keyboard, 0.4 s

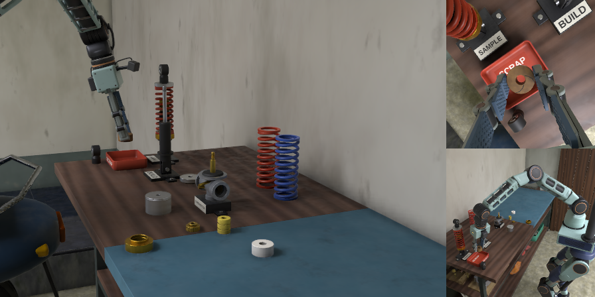R -267 341 1603, 26 97 1, 4 0 -100, 39. Base. Camera 441, 0 24 97, 100 -1 0

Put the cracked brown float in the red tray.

> a5 f12 w17 x2
